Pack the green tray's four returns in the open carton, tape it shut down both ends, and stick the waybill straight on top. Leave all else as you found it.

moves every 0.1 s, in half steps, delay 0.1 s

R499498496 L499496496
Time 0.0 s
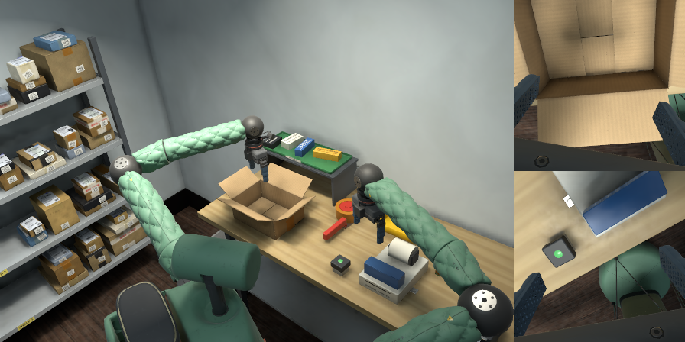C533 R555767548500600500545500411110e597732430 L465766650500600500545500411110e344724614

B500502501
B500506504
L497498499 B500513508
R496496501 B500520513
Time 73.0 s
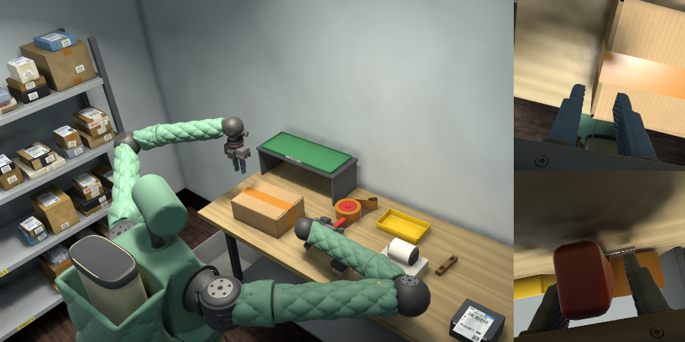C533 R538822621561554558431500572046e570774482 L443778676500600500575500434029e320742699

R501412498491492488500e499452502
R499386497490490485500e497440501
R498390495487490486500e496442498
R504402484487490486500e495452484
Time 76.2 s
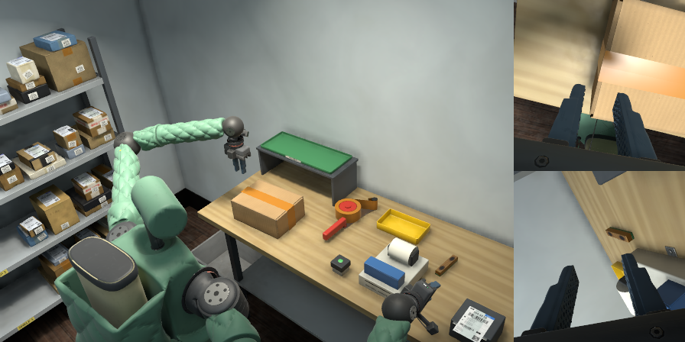C533 R594786494564543564454588486043e482789363 L443777676500600500575500434029e321742699

R539510403486488483500e461506488
R540510401486488483500e466514491
R537510408487490486500e480522498
R523504442491494491500e491516500
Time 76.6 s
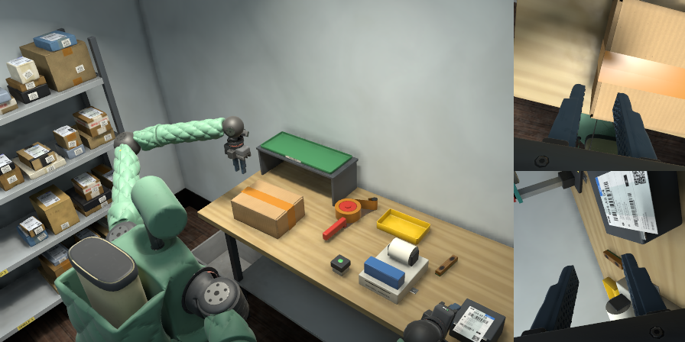C533 R603789474563543565466590474043e472790360 L443778676500600500575500434029e321742699

R506500481
hold
hold
hold
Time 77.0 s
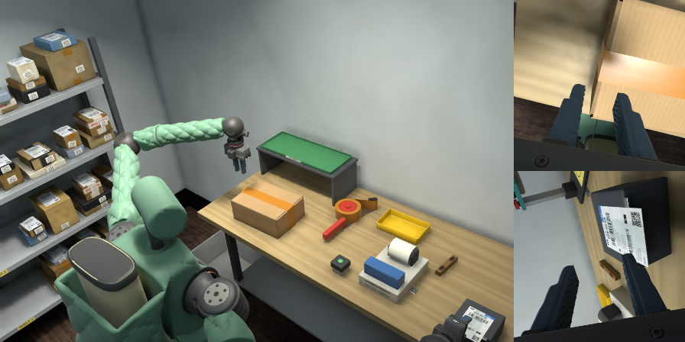C533 R606790466563542565470591470043e470793360 L443778676500600500575500434029e321742699

hold
R498534504
R499568506e498504499
R502572508e502508501
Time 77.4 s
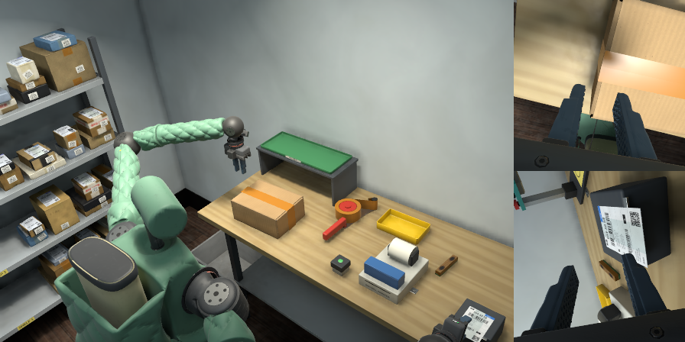C533 R606793467563543565470591470043e470793360 L443778676500600500575500434029e321742699

R505552512e511504504
R513528518498502499500e527496508
R520510522e536492509
R522498526500500500500
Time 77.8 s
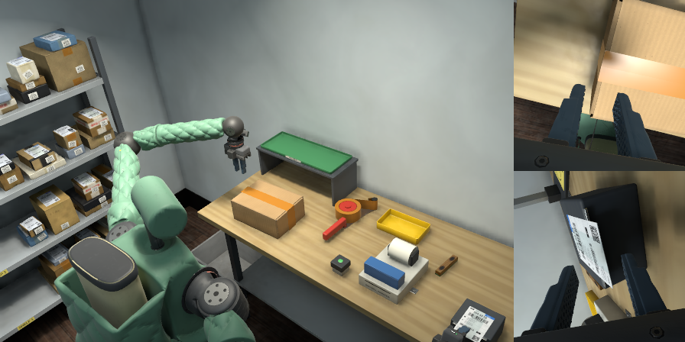C533 R608805469564542564470591470043e471794360 L443778676500600500575500434029e321742699

R522496523
R513494514
hold
hold
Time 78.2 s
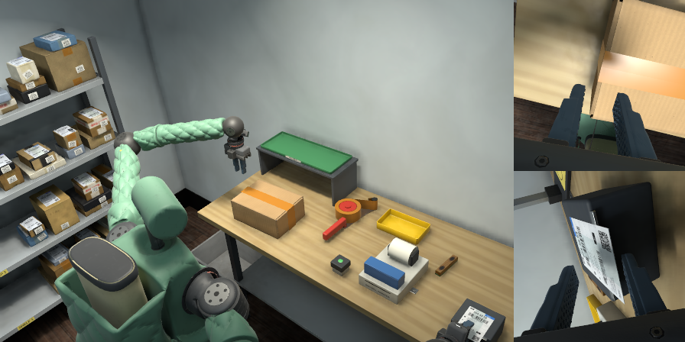C533 R613806474564543564470590470043e478792362 L443778676500600500575500434029e321743699

R496496500501500498460
R497496501500500500460
R497496501500500500460
R498496499500500500462
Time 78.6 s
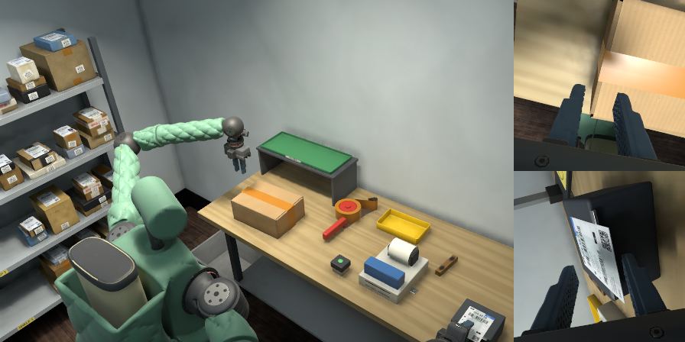C533 R613805474564542564470591470038e478792362 L443778676500600500575500434029e321743699

hold
hold
hold
hold
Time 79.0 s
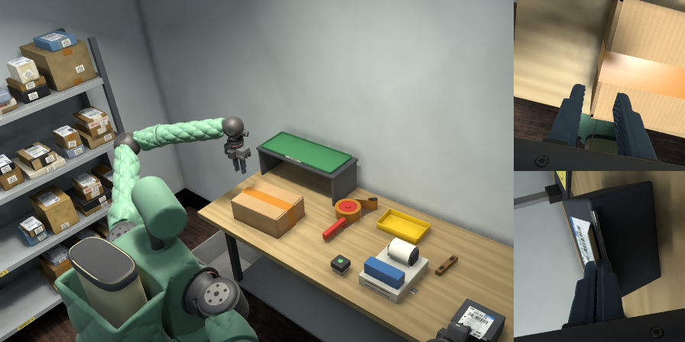C533 R613805474564542564470591470000e478792362 L443778676500600500575500434029e321743699

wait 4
R498494499
R503478504
R505462507
R509452512e526492507
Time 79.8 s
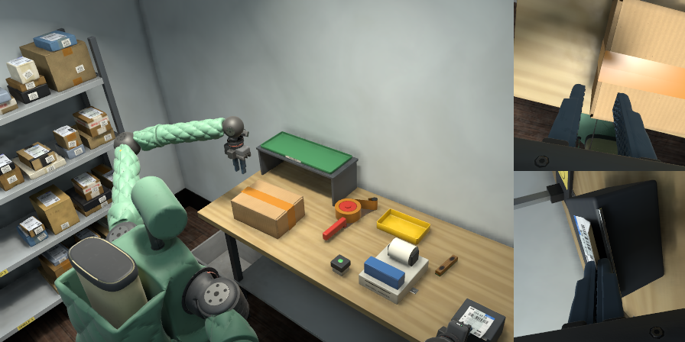C533 R613803474564543564470591470000e478792362 L443777676500600500575500434029e321743699

R511448513e527492508
R509444512e532494513
R508436511e532492513
R505420507e529486509
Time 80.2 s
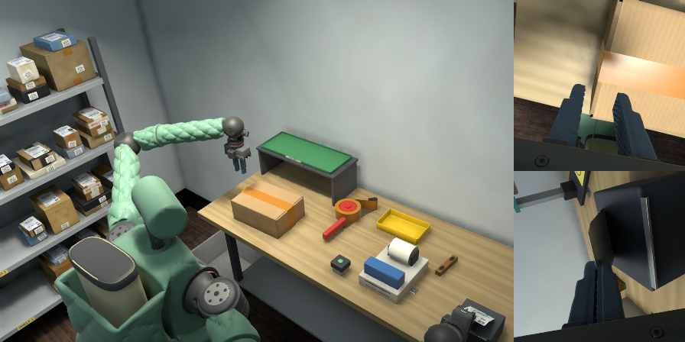C533 R616793477564543564470590470000e483790364 L443777676500600500575500434029e321742699

R501412503e527486508
R497436501e519492506
R497470501e511496504
Re509500505
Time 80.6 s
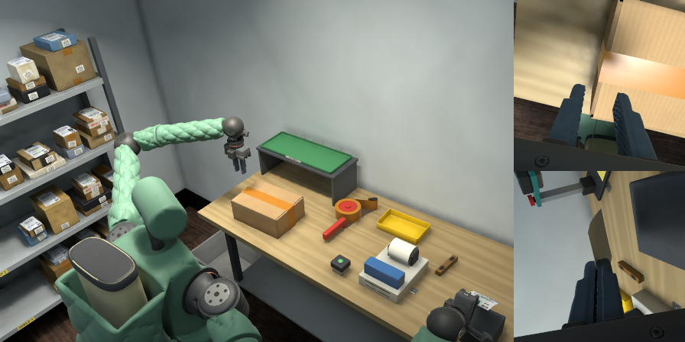C533 R616779478564543564470590470000e487788365 L443778676500600500575500434029e321743699

hold
hold
hold
hold
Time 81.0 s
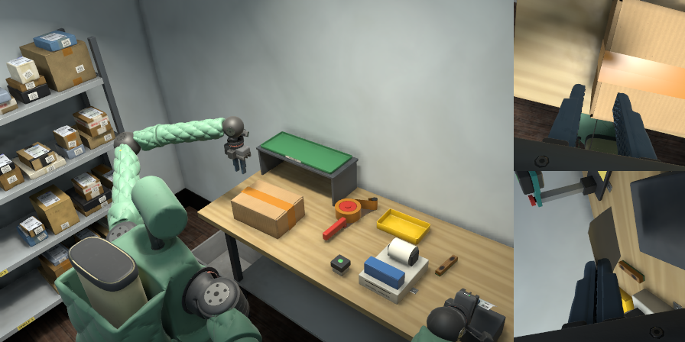C533 R616779478564542564470591470000e487789365 L443778676500600500575500434029e321742699

R466492534493490505500
R434488566484480512500e529478509
R419484586481476514500e543476517
R418484583481476514500e549478522
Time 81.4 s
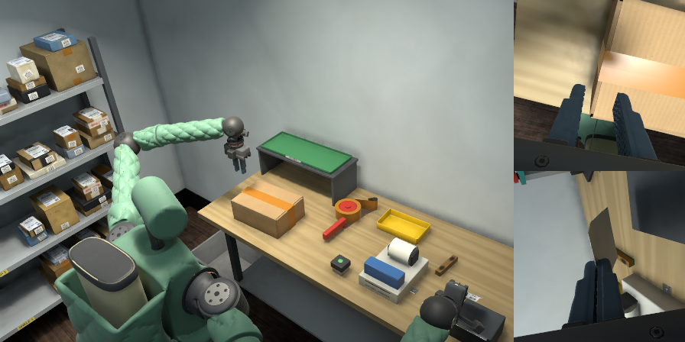C533 R608778487555550566468586461000e489786366 L443778676500600500575500434029e321743699

R421486582484474512500e548478521
R420488579488474509500e548486524
R418490583492470507500
R417490585494470503500
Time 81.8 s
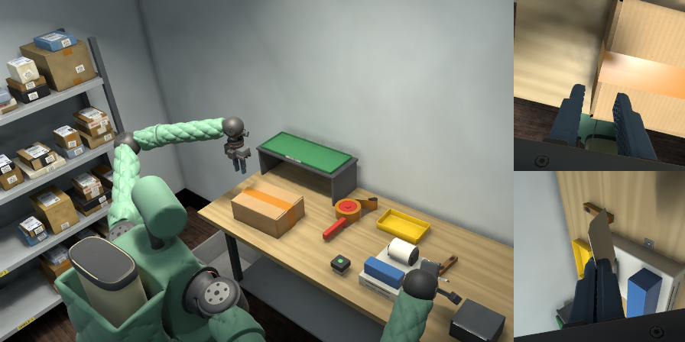C533 R591776504539561569470579446000e498783370 L443778676500600500575500434029e321742699

R421490582497470501500e544492524
R419490586500468500500e548494529
R420490584502466501500e552496533
R420492584502468501500
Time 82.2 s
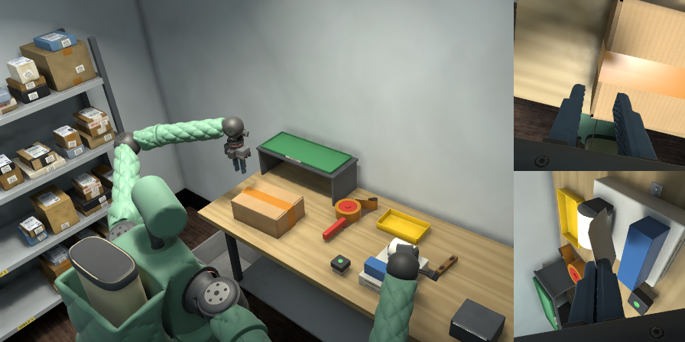C533 R575775522522563574483578439000e506781374 L443777676500600500575500434029e321742699

R421492582500468500500
R420492584500468500500
R420492584502470501500
R423494583502472501500
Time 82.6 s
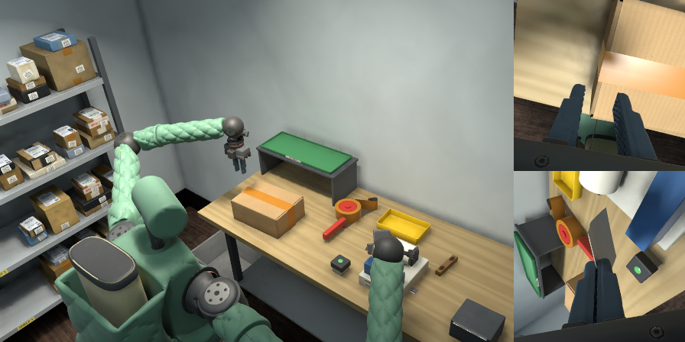C533 R559774539504563578497578437000e517778382 L443778676500600500575500434029e321742699

R422494585502472501500
R423496586504472502500
R423496586504474500500
R426498585504476500500
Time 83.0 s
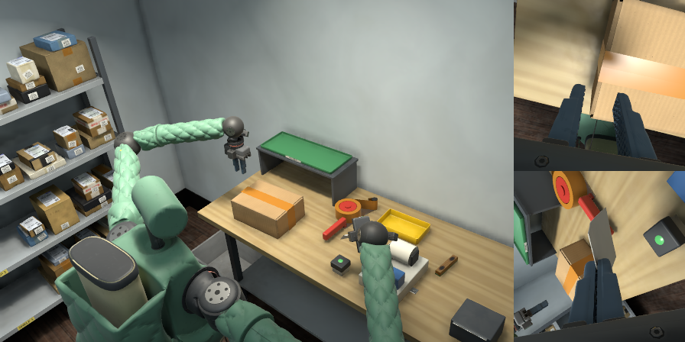C533 R543774557488562578508579439000e530774393 L443778676500600500575500434029e321742699

R428498586505476503500
R427498588505476503500
R429500589505478503500e564478595
R429500589505480503500
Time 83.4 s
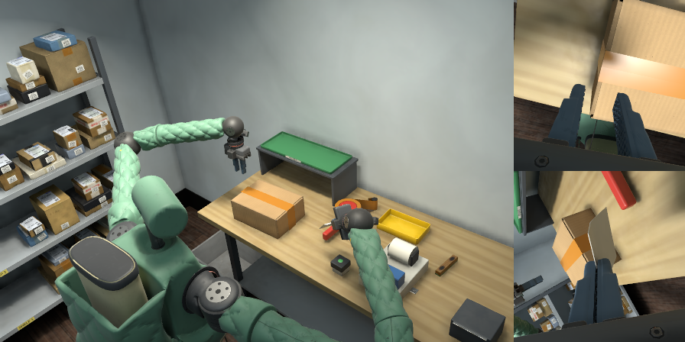C533 R529774576474559576517581444000e543770408 L443778676500600500575500434029e321742699

R431500588505482503500
R432504586505482503500
R433502589507480504500e553484611
R432502591507482504500e549484614
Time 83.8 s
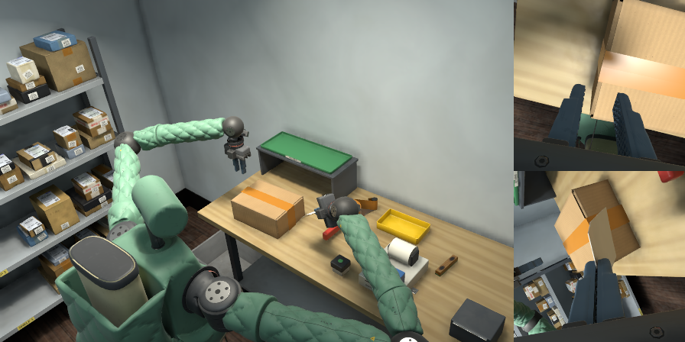C533 R515775594462556574523583449000e555766428 L443778676500600500575500434029e321742699

R433500589508482502500e544488615
R431502588507482504500e539494620 L499498497
R430502590507482504500e535498628 L516502484
R434502587507482504500e528502623 L532506470
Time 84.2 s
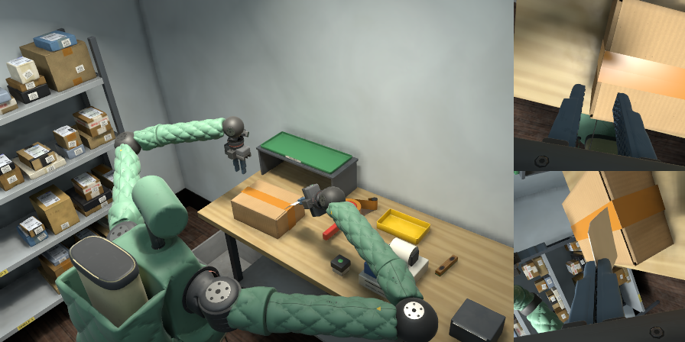C533 R501776613451551571527586457000e564763452 L444778676500600500575500434029e321742699

R434504587507482504500 L543510460
R437504586507482504500 L544512460
R434500587507482504500 L541510463
R436502584505484503500e505518624 L533514468
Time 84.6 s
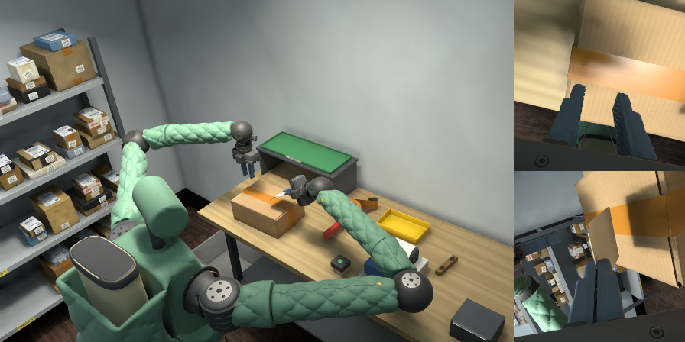C533 R487777632440546565530589465000e569764478 L453780668500600500575500434029e331741700

R440506576506484501500e499520614 L530516471
R447514567506486501500e496532603 L530518471501500498500e546502503
R467532544505490503500e496544566 L528522474e542502502
R490544515 L524520477
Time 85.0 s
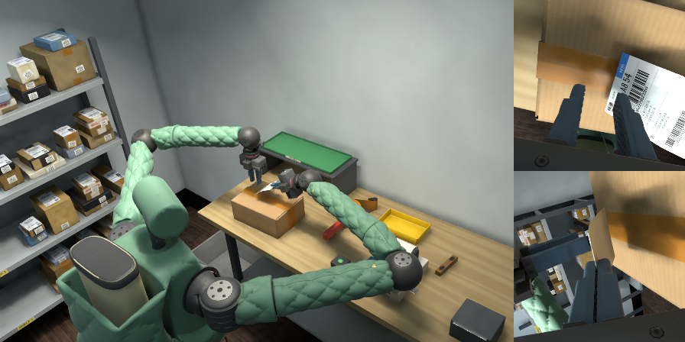C533 R476780648432543560532590471000e569768501 L460785663500600500575500434029e339741701

R503552495 L521528475
R508542489 L521526478
R509534487 L520526481
R508532489 L519526483
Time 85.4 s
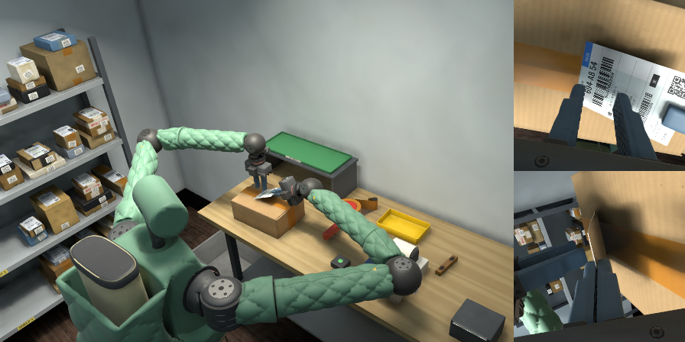C533 R477790648432542560532591473000e569774502 L465791658500600500575500434029e345742701

R508530490 L512522486
R507526492 L508520489
R503514495 L504518493
L502518496
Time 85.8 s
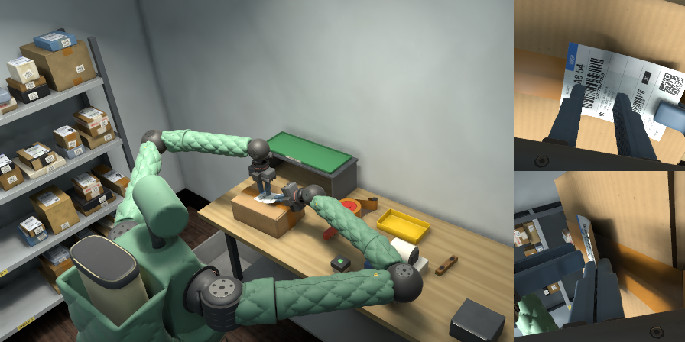C533 R479797646432542560532591473000e570778500 L468796656500600500575500434029e350744701

L498516499
L498514499
L498514499
R498496499500500500514 L498514499
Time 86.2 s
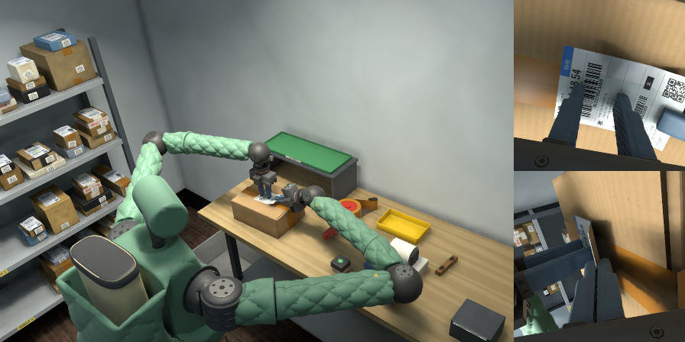C533 R479797646432542560532591473000e570779499 L468800656500600500575500434029e350746702

R498490499
R498482499500500500500
hold
hold
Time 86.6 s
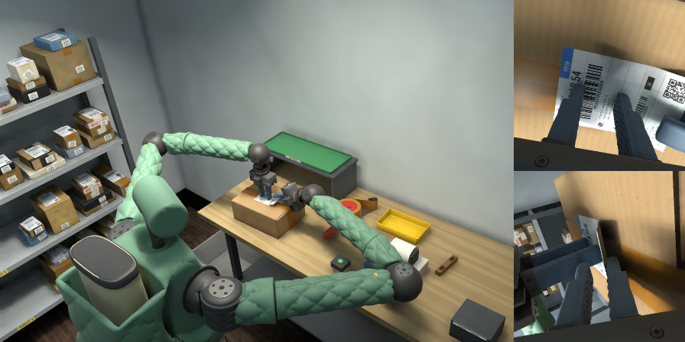C533 R478796647432542560532591472014e569778500 L468800656501600500575499434030e350747702

hold
R503496495 L498506499
R512492486e501508485
R525488475e501504473 L498502499
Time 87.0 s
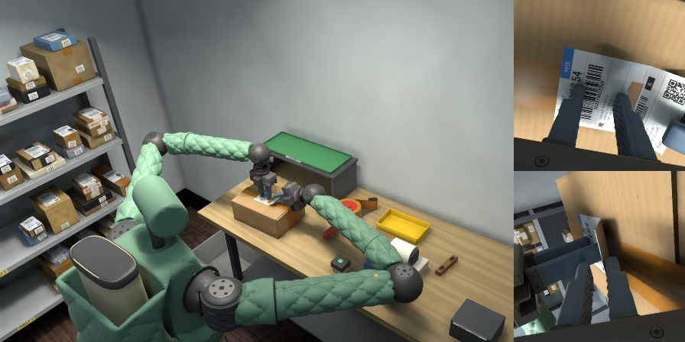C533 R479795646432542560532591472014e570778499 L468800656500600500575500434029e350747702

R533486468 L500488496e511494497
R537486466 L507472492
R535478465 L516468484
R535476465 L522480476
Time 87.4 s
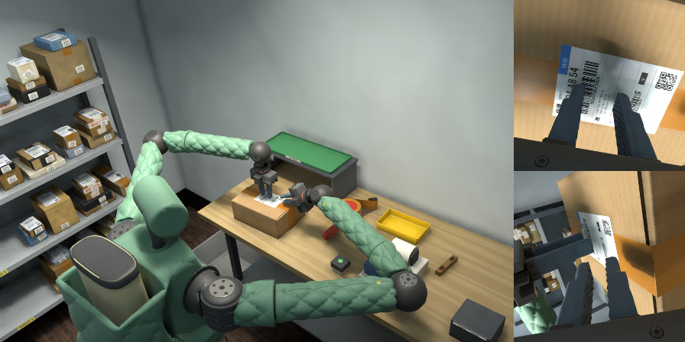C533 R487793639432542560532591472014e570778490 L469797655500600500575500434029e351744701

R537474466 L526492473
R536476467 L525498475
R520484479 L515508485
L506516494
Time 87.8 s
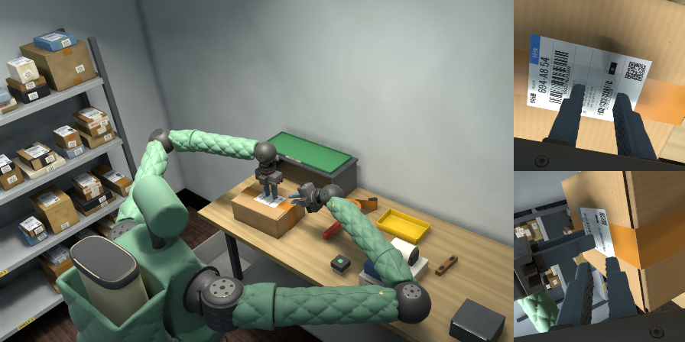C533 R495788632432542560532591472014e570779481 L475796650500600500575500434029e358743700

R496498500 L497524501
L496524500
L496514498
R498496499
